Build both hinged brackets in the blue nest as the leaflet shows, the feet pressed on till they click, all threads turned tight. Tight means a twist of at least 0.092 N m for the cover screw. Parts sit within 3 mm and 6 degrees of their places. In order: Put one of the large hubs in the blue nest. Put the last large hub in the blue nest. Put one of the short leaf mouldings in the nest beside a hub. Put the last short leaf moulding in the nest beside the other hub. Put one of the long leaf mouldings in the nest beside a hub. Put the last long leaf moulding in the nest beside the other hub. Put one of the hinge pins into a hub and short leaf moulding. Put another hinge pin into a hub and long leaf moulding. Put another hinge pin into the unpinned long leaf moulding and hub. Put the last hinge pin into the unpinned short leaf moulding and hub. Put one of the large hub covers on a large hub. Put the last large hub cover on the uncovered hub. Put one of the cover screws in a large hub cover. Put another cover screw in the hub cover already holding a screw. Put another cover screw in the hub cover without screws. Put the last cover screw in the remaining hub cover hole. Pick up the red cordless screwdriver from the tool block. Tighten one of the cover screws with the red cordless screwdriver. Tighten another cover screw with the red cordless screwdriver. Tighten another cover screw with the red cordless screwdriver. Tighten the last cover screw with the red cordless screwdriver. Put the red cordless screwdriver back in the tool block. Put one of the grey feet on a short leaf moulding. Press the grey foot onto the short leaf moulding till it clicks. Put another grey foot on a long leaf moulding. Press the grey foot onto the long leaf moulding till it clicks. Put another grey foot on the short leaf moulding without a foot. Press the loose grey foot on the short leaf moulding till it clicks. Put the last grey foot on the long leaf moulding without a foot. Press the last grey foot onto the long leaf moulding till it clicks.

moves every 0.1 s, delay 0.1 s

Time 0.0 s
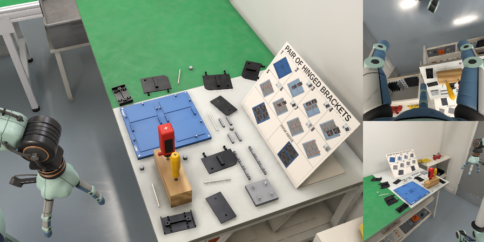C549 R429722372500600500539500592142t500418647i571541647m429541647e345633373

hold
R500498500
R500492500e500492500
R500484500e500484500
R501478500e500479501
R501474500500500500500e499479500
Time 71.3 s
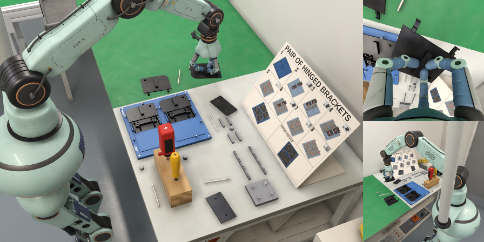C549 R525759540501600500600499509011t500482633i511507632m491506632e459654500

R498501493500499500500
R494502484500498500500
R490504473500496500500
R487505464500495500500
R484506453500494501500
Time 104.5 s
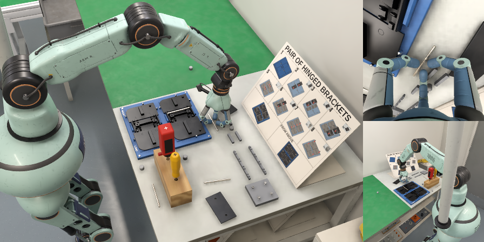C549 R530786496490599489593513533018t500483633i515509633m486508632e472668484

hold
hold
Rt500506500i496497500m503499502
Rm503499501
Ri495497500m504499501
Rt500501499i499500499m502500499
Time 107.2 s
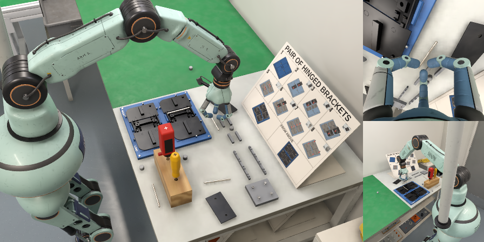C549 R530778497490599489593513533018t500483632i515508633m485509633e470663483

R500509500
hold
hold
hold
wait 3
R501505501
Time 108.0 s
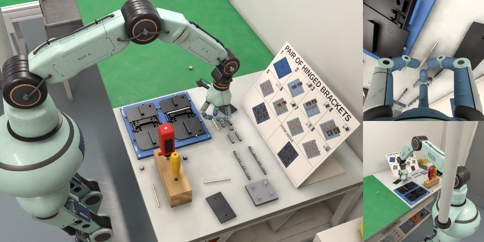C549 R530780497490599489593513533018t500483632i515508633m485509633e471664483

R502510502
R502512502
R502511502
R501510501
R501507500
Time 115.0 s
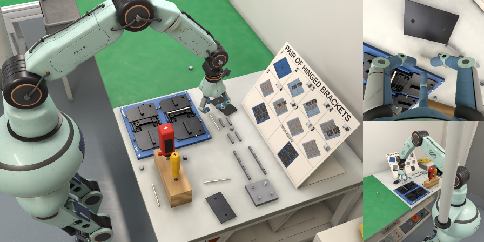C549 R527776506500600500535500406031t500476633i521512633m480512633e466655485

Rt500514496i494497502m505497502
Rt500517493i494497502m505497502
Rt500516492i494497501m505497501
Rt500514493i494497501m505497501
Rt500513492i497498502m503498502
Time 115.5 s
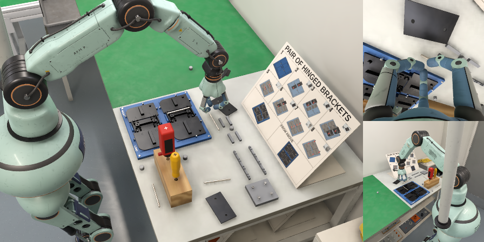C549 R527776506500600500535500406007t500496630i513508636m487508636e466655485

Rt500513493i499500503
Rt500512493i501501503m500500503
Rt500511493i503501503m498501503
Rt500510493i503502503m498501503
Ri503502503m497501503
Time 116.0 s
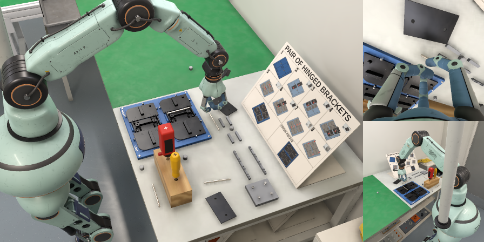C549 R527776506500600500535500406012t500515619i512507640m488507640e466655485

R500501500t500503497i501501502m499501502
R500505499t500501498i501500502m499501502
R500510498i501500502m499501502
R500512498i502501502m498501502
R500511499t500500501i502501502m498501502
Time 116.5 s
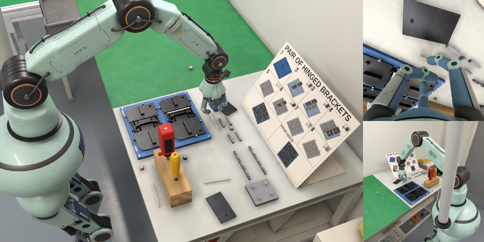C549 R527779506500600500535500406021t500522613i515509644m485509644e467657485

R500509499i502501502m498501502
R500507500t500500502i502501501
R500504500t500500503m498501502
R500502500t500500503
Rt500500503m499500500
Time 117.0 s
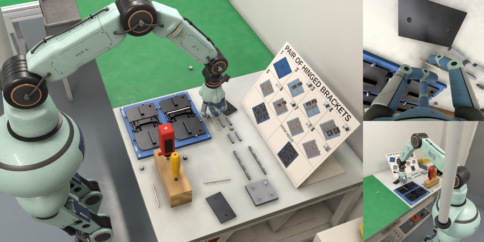C549 R527782506500600500535500406025t500522615i518510646m483510646e468659486

Rt500500503
Ri497498500m503498500
Rt500500499
Rt500500499
Ri497499500m503498500
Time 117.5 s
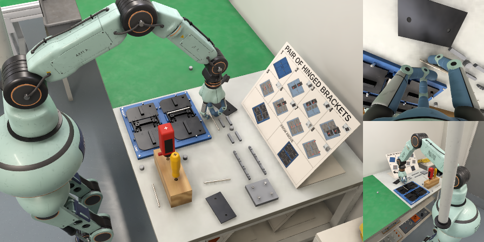C549 R527783506500600500535500406023t500522618i516509646m484509647e468659486

Ri497499500m503498500
Rt500500501i497498500
Ri497498500m503498500
Ri497498500m503499500
Rt500500499i497498500m503499500
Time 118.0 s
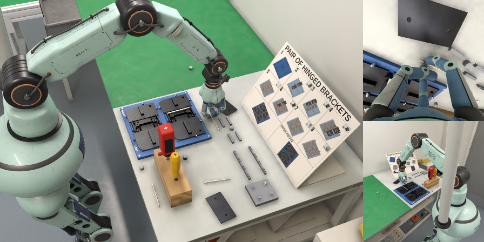C549 R527783506500600500535500406016t500522619i511507646m488507647e468659486

Ri497498500m503499500
Ri497498500m503498500
Ri497498500m503498499
Rt500499501i498499500
hold
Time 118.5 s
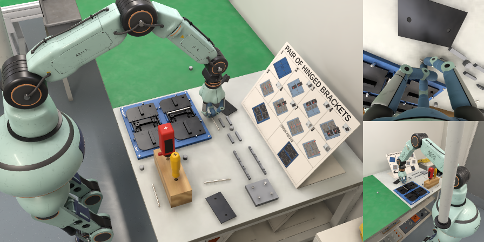C549 R527783506500600500535500406011t500522618i508504647m492505647e468659486

R498500504t500500501m501499500
R497500507t500500499
R497500508
R497500509
R497500509t500500499
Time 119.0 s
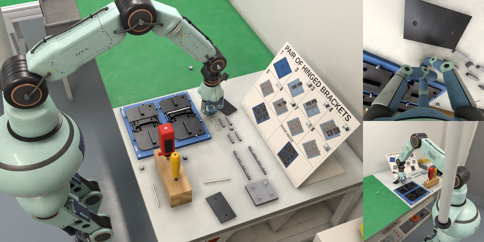C549 R526783509500600500535500406009t500521618i507504647m492504647e467659488

R497500508t500501497
R497500508
R497500509t500500497
R497500509t500500499
R497500509
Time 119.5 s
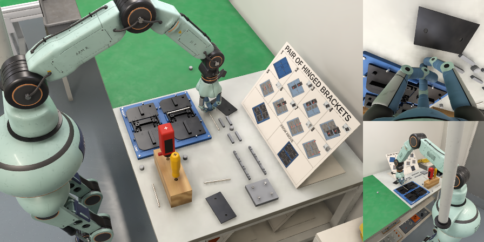C549 R525783513500600500535500406010t500522614i507504647m492504647e467659490

R496500509t500500501
R496500510t500500501
R496500512t500500502
R495500514t500500502
R494500515t500500501
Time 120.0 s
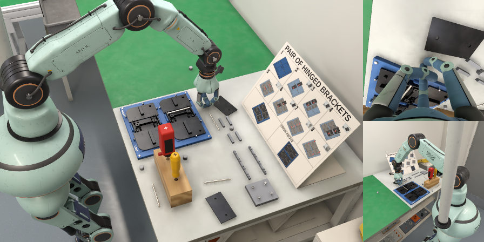C549 R522783520500600500535500406010t500522617i507504647m492504647e465659493

R494500515t500500498
R495500515
R495500515t500500498
R495500515t500500499
R495500515
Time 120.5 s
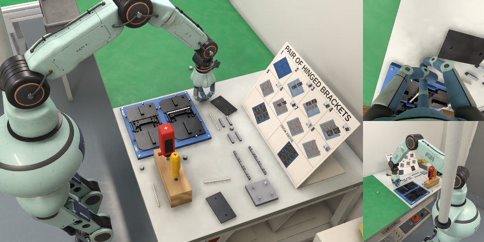C549 R519783528500600500535500406010t500522614i507504647m492504647e463660498

R494500515
R494500515t500500501
R494500515t500500502
R494500515t500500502
R495500515
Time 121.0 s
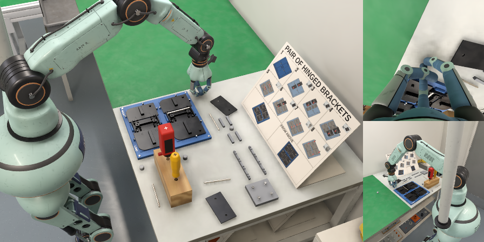C549 R516783535500600500535500406010t500522616i507504647m492504647e462661501

R495500514t500500498
R495500515
R494500515
R494500515
R495500515
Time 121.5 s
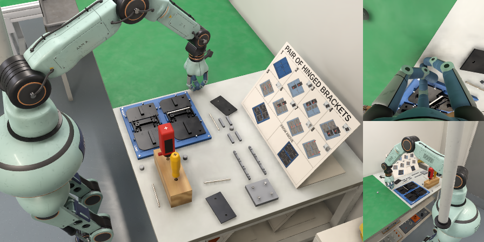C549 R513783544500600500535500406010t500522614i507504647m492504647e459663506

R495500515t500500501
R495500515
R494500515t500500502
R494500514
R495500513
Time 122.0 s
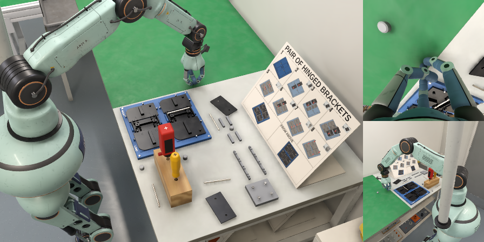C549 R510783552500600500535500406010t500522616i507504647m492504647e457665510

R496500512t500500498
R498500507
hold
hold
Ri506503500m494504500
R500500500t500500501
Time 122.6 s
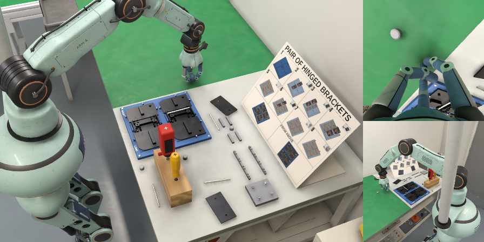C549 R509783556500600500535500406011t500522614i508504647m492505647e457666512

Ri506503500
Rt500500502i506504500m494503500
Ri506504500m494504500
Rt500500502i506504500m494504500
Rt500499502
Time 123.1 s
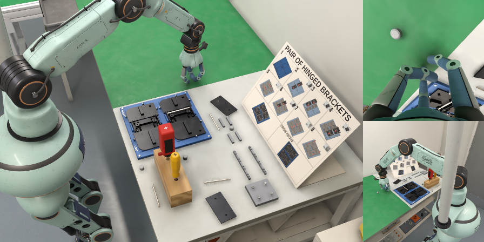C549 R509783556500600500535500406024t500522616i516509646m483510647e457665512

Rt500499503m498501500
hold
hold
R500492500
R500484500
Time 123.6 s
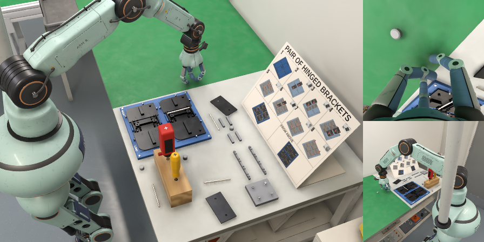C549 R509782556500600500535500406028t500521619i520511646m481511647e457665512

R500481500t500500499
R499485500t500501500
R500491500t500500501
Rt500500501
hold
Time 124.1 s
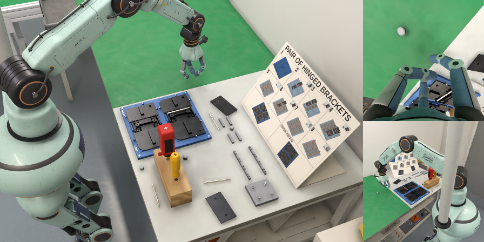C549 R509775556500600500535500406028t500521620i520511646m481511647e455660511

hold
R500493500t500488507i511506497m489506497
R500485499t500462513i508505486m492505486
R501480491
R503480481i500500490m499500490
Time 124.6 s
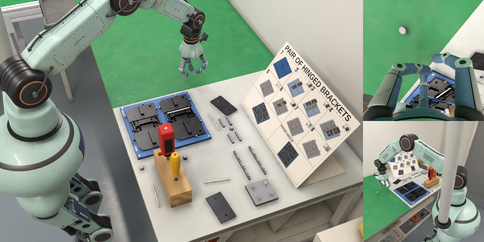C549 R509770554500600500535500406029t500491632i526515636m475515636e454656509

R505485466500501500500i494497497m505497497
R507493453500503500500i491495500m509495500
R510498443500504500500t500502498i497498498m503498498
R511500437500503501500t500500499i497498500m503498500
R511500433500503501500t500499500i496497500m504497500
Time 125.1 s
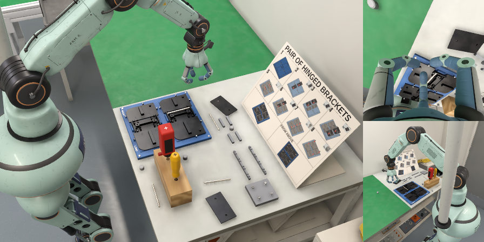C549 R514766528500600501531501405025t500484632i520512632m480512632e456646495

R511500433499503500500i497498501m504498501
R511500433499503500500i496498500m504498500
R510500434499503500500t500502499i497498498m503498498
R511500434499503500500t500499500i499500500m501500500
R511500433499503500500t500502499i496498498m504498498
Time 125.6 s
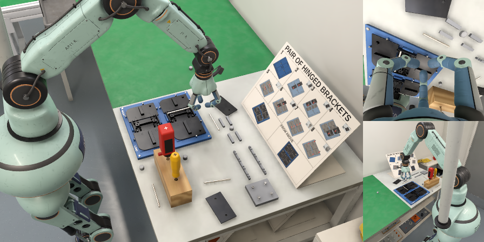C549 R519766492500600500525500403018t500484632i515509632m485509632e460641477

R511500433500503500500t500499501i501500501m500500501
R511500433500503500500t500502499i498498499m502498499
R511500433499503500500t500499501i501500501m499500501
R511500435499503500500
R510501439499504500500
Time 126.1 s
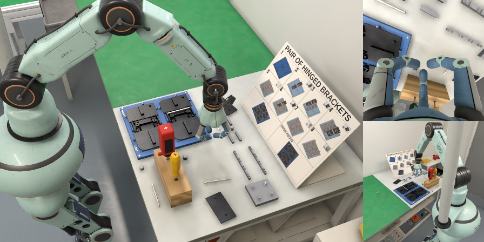C549 R525766455500600501520501402017t500483632i514508632m486508632e463642458

R509504446499504500500
R508509453
R507514459
R505523473
R503530486
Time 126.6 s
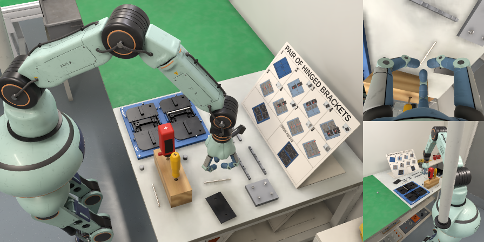C549 R529772432499600500516500401018t500483633i515508632m486508632e467649445

R501527495
R500518499
R500508501
hold
hold
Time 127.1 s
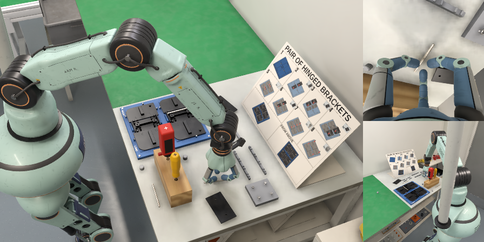C549 R529781430500600500516500401018t500483633i515508632m486508632e470655444

R500500500
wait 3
R499505499500501500500
R499510498
R499512498
R500510498
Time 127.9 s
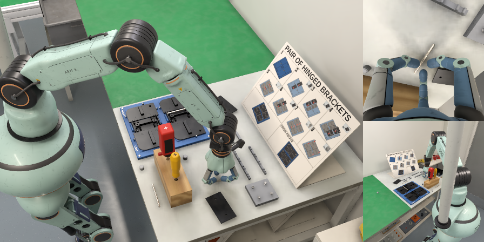C549 R529783430500600500516500401018t500483633i515508632m486508632e471657444

R500509499
R500508500
hold
hold
hold
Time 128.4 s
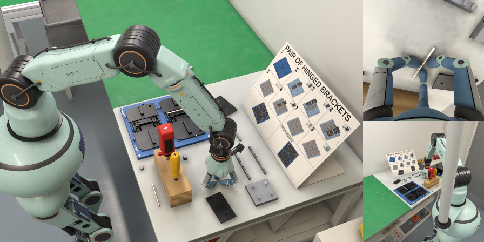C549 R529787430500600500516500401018t500483633i515508632m486508632e472659443

Rt500505500i496498500m504498500
hold
Rt500505500i496498500m504498500
Rt500501499i498499499m502499499
Rt500503498i495497497m505497497
R500501500i496498497
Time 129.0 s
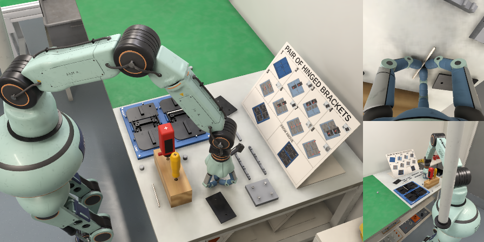C549 R529787430500600500516500401009t500488633i511506632m489506633e472659443

hold
Rt500503499i497498498
hold
hold
R500495500
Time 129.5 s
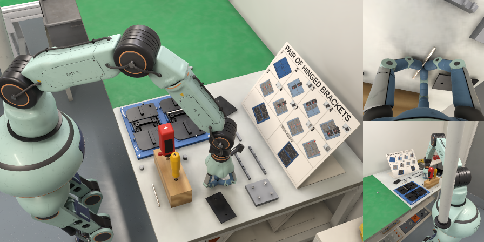C549 R529787430500600500516500401005t500489632i508506631m492506631e472659443

R500491500
R500488500
R500487500
R500480500
R499472501
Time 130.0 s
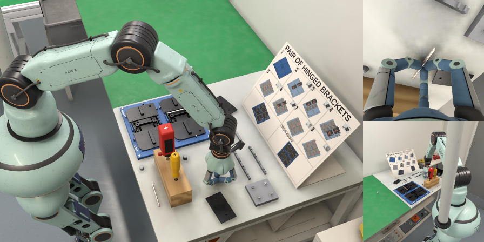C549 R529782430500600500516500401005t500489632i508506631m492506632e470654444

R495468511
R490469523501500500500
R484478536502498501500
R480489546504495502500
R478497553505494502500
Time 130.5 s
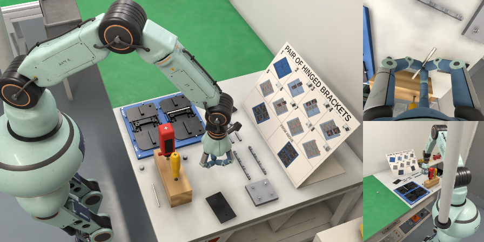C549 R524767441500600502518502402005t500489632i508506631m492506632e463642452

R476500558505495502500
R474500560505495502500
R475500560505495502500
R475501559505495502500
R476501557506494501500
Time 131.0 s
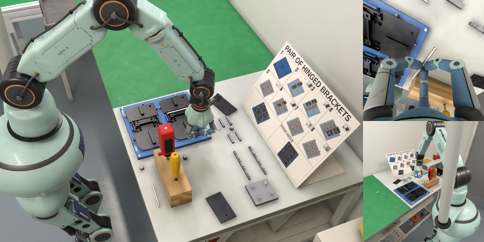C549 R512767470497600509526509404005t500489632i508506631m492506632e459637463

R478503552506494501500
R482506544505496501500
R486512533
R490518523
R495518512
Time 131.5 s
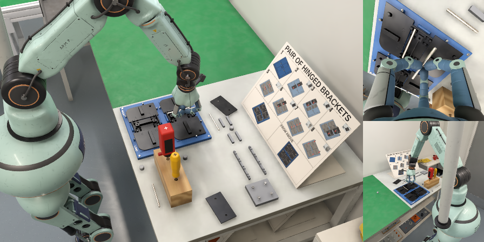C549 R500771497494599516534517407005t500489632i508506631m492506632e457637476

R499514504
R501508500
hold
hold
hold
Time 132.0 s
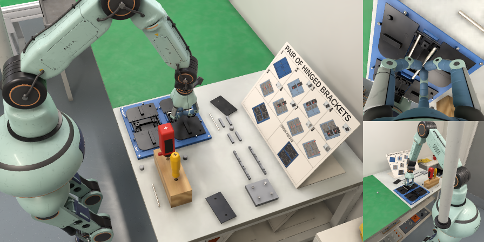C549 R500776499494598516534517407005t500489632i508506631m492506632e459640477

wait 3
R500505499500499500500
R500510498499498501500
R501511499
R501509500
R500507500
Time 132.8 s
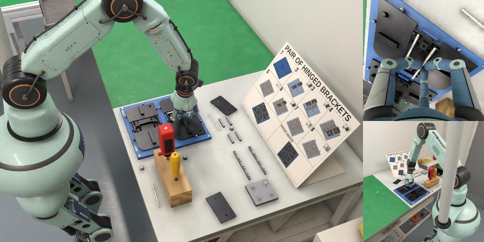C549 R500779499493599515535517408005t500489632i508506631m492506632e461642478

R499506499
R500504500
hold
R500500500
hold
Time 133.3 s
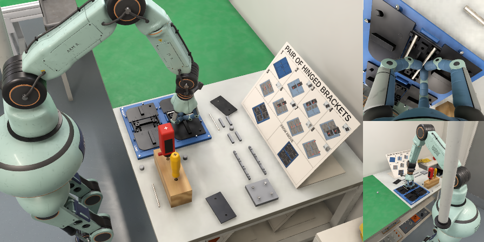C549 R500782498493599515535517408005t500489632i508506631m492506632e462644478

Rt500502499
Rt500501499i500498499m500498499
Rt500498500i503500500m497500500
Rt500496501i505501501m495501501
Ri505501501m495502501
hold
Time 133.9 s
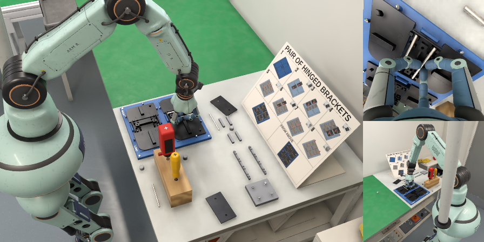C549 R500782498493599515535517408010t500486632i511507632m489506632e462644478

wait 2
Rt500499501
hold
R500499500
R500497500t500499501
R500496500
R500497500
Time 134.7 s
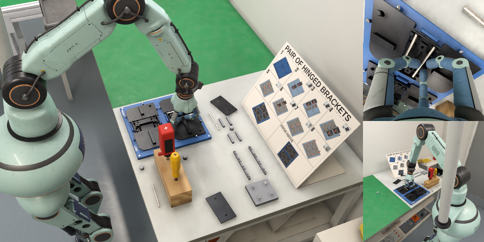C549 R500781498493599515535517408014t500485633i513507632m487508633e462644478

R500498500t500500499
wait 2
R500500500
hold
R500499500
R500493500
R500486500
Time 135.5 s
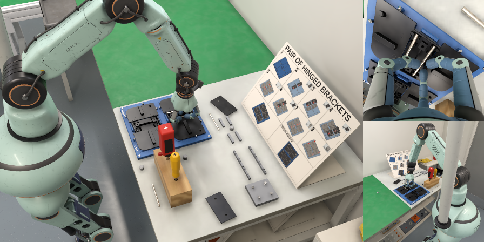C549 R500780498493599515535517408014t500485632i513507632m487508633e461643478

R500478500
R500472500
R500468500
R500468500
R500474500
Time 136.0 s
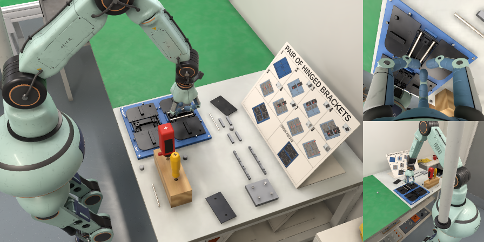C549 R500766498493599516535517408014t500485632i513507632m487508633e453632476

R500483500
R500492500
hold
hold
hold
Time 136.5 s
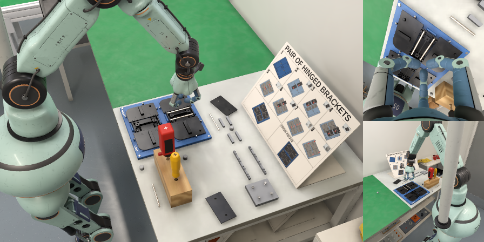C549 R500759498493599515535517408014t500485632i513507632m487508633e450630475

B500501500
B499505500
B498511500
B496517500
B495523501
B494527501
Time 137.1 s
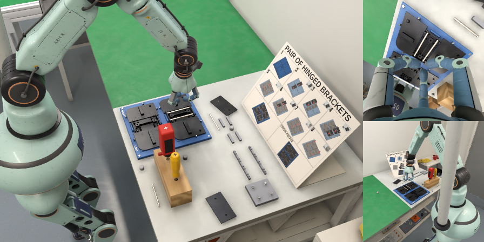C549 R498759502493599516535517408014t500485632i513507632m487508633e448630479

B493530501
B492533501
B492535501
B492536500
R500500500 B491536500
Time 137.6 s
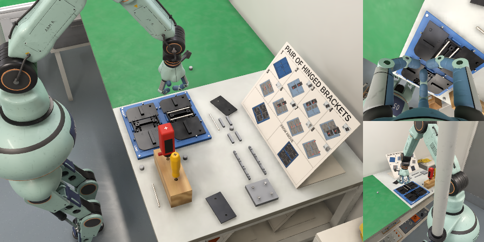C549 R488759517493599515535517408014t500485632i513507632m487508633e439630493

B491535501
B492533501
B493530501
B494526501
B495522501
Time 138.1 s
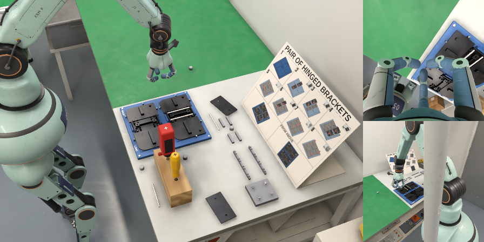C549 R477759533493599515536517408014t500485632i513507632m487508633e428630509

B496517500
B497512500
B499506500
hold
hold
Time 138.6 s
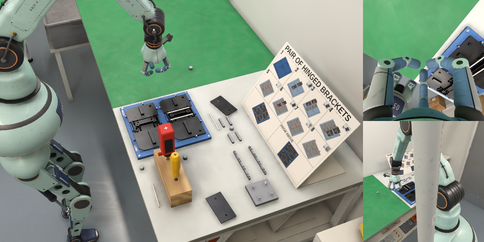C549 R473759540493599515536517408014t500485632i513507632m487508633e424630516

hold
hold
R501500500500501500500
R506501496499505500500
R512501491499509500500
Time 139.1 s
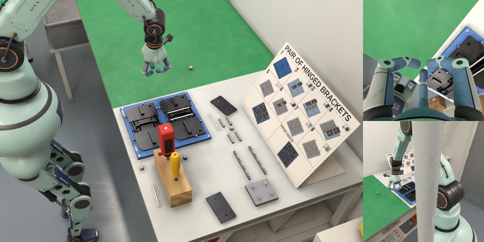C549 R473759540493599515535517408014t500485632i513507632m487508633e424630516

R520502485498516500500
R528503479497523501500
R535504474497528501500
R541504470497533500500
R542505469497535499500
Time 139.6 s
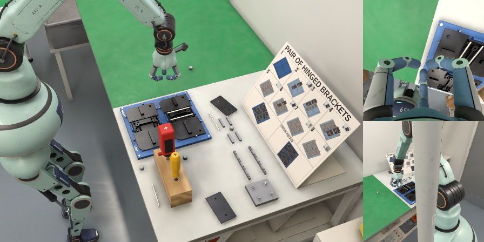C549 R488761529497599513496513401015t500485632i513507632m487508633e431636511

R543505468497535499500
R543504469497535499500
R542504469498535499500
R537505472499535498500
R533505476499535498500
